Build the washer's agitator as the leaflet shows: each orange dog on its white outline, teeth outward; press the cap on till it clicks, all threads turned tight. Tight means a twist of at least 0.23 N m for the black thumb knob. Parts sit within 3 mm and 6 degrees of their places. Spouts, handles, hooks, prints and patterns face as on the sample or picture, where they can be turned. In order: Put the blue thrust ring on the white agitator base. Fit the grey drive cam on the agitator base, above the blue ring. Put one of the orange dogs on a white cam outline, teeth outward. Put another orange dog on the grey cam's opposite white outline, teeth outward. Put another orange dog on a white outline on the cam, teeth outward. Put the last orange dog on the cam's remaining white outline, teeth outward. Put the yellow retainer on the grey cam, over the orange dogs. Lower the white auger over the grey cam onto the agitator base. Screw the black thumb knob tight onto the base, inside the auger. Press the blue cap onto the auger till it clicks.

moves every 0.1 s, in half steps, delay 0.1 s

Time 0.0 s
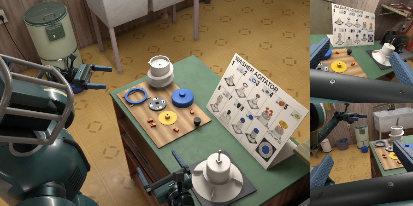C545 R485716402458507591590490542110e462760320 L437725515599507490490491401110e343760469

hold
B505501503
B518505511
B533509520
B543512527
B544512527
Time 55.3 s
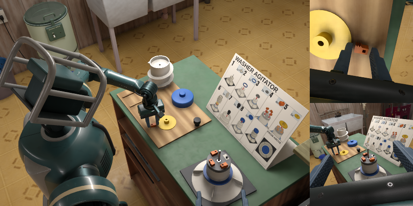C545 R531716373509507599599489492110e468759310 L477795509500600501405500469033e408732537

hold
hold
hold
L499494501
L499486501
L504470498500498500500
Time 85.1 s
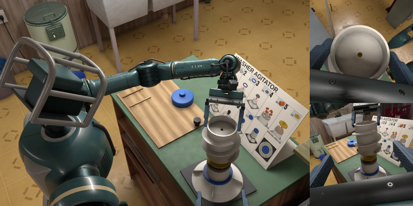C545 R531716373509507599599489492110e468759309 L541722435481565427403501525099e480705492

hold
hold
hold
L501504501500500503500
L501510501
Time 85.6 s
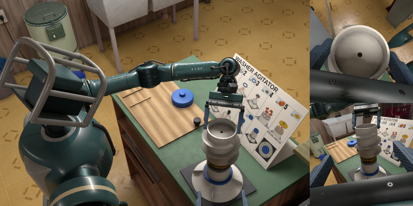C545 R531716373509507599599489492110e468759309 L541724435481565427403500526099e480705491

L500516500
L500520500
L500520500
L500520500
L499520501
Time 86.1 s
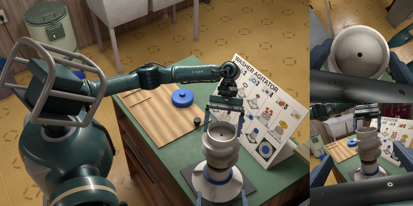C545 R531716373509507599599489492110e468759309 L541729435481565427403500526099e480708491

L500516500
L500506500
L500502500
hold
hold
L500506500503500500500
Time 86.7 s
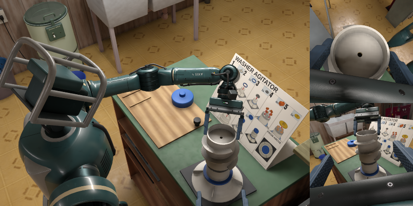C545 R531716373509507599599489492110e468759309 L541731435480565427403500526099e480709491

L498514496
L498526493507500498500
L496538489510500498500
L498540487510500498500
L498540493507500498500
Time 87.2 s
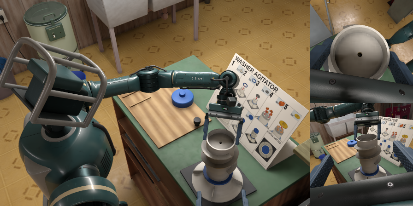C545 R531716373509507599599490492110e468759309 L541739433481570431403499525099e480712491

L498538496
L500530497
L500524500
L500520500
L500518500
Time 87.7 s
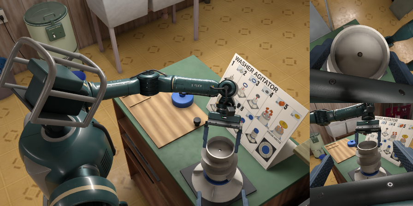C545 R531716373509507599599489492110e468759309 L541747433482571432403499526099e479716491

L500514500
L500508500
hold
hold
L500500500500500500511
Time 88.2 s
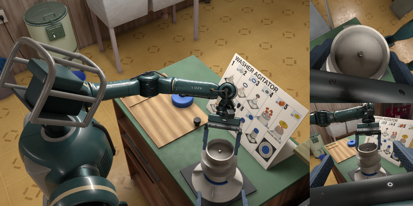C545 R531716373509507599599489492110e468759309 L541749432482571432403499526099e479717491

hold
hold
hold
L500496503
L502486507
L502470515501498501500
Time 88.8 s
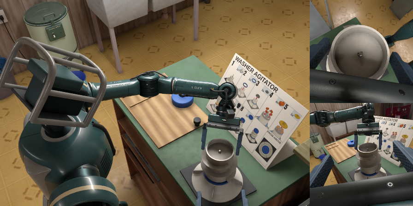C545 R531716373509507599599489492110e468759309 L541748433482571432403499526110e479716491

L503456527503496500500
L504464535506488500500
L501490541509476502500
L498514544513466503500
L494524543513464503500
